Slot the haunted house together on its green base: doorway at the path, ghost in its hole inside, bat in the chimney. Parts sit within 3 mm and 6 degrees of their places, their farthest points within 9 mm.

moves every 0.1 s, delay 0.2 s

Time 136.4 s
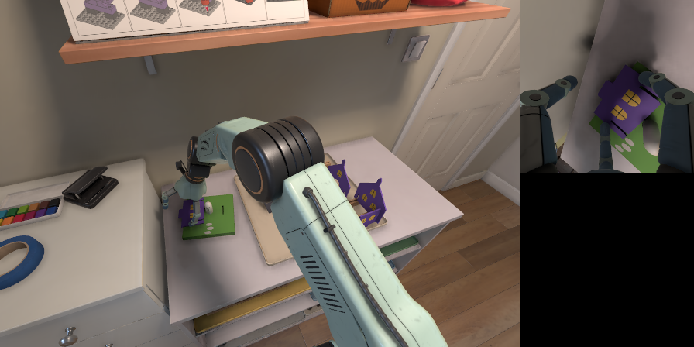C545 R436655367459591493589541517103t500443648i555527647m445527647e508554313

R500480500
R500487500
R500495500
hold
hold
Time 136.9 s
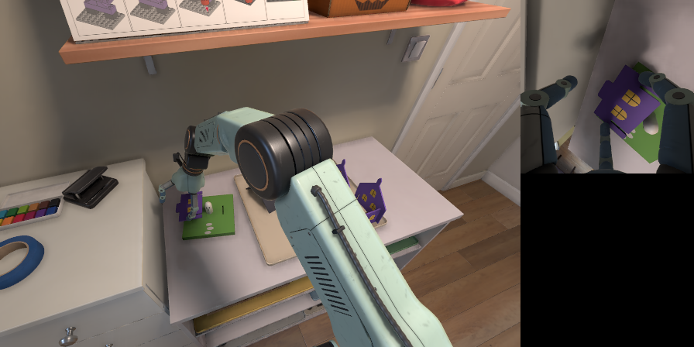C545 R436647366459591493589541517103t500443648i555527647m445527647e509550311

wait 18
R503492498500500499500
R508486495501499499500
R519487487501498498500
R529491481501497497500
R536495477501497496500
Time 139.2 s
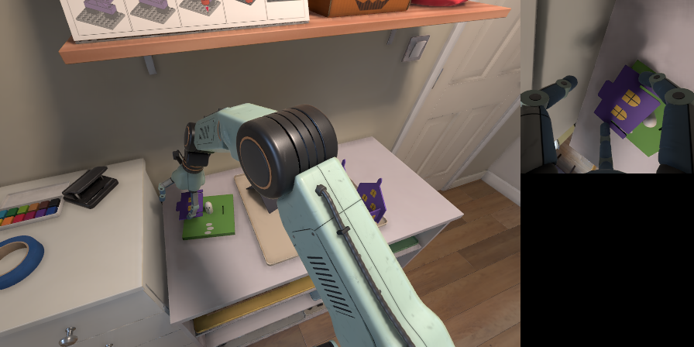C545 R438644365460591493590541518103t500443648i555527647m445527647e511547309

R540497474501496495500
R542501473501496495500
R543505473500496495500
R542509473500496495500
R541510473500495495500
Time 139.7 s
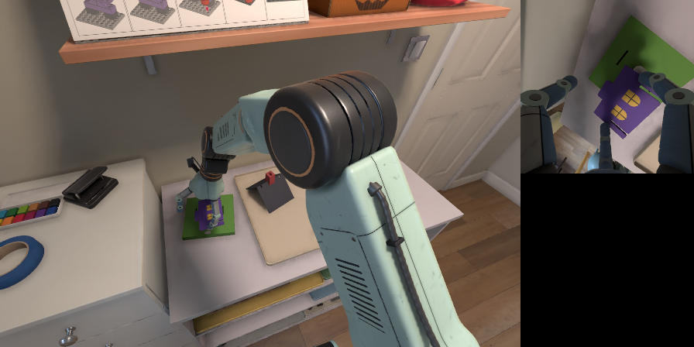C545 R457642354466594494591534524103t500443648i555527647m445527647e520533301

R541511474501496495500
R540512474501496495500
R537514475500496495500
R535517478500496495500
R524518485
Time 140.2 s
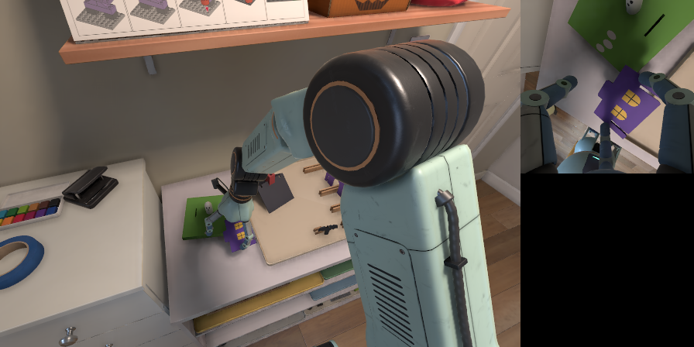C545 R480648340475596494591526532103t500443648i555527647m445527647e528525294

R513516492500499498500
R506510496
R502504499
R500501500
hold
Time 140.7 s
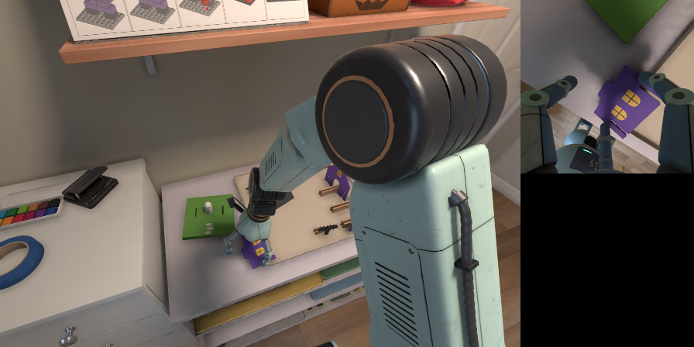C545 R492656333480598493591522535103t500443648i555527647m445527647e530524294

hold
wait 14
R500503500
R500506500
R500507500
R500506500500499500500i489498501m511497501
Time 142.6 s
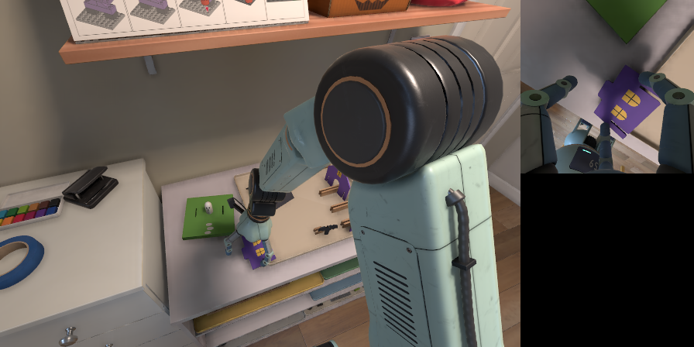C545 R492656333480598493591521535103t500443648i555527647m445527647e530525294

Rt500496500i494500501m506500501
R500501500t500489500i503505501m498505501
Rt500485499i509509499m492509499
Rt500488499i510510499m491509499
Rt500493499i509509498m491509498
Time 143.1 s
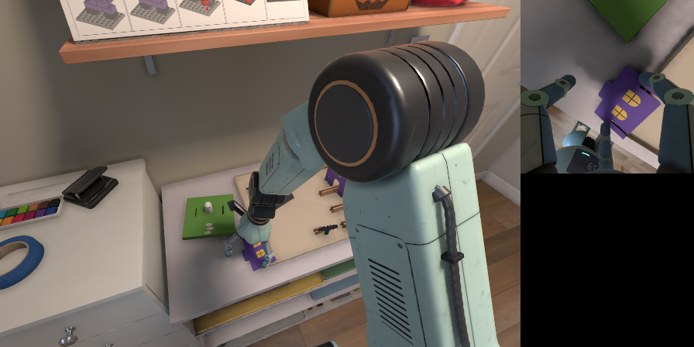C545 R492659333480598493591521536107t500438648i555528648m445528648e529526296

Ri503504499m495506499
Rt500499500i501501499m499501500
Ri501501499m501499500
hold
Ri500502500
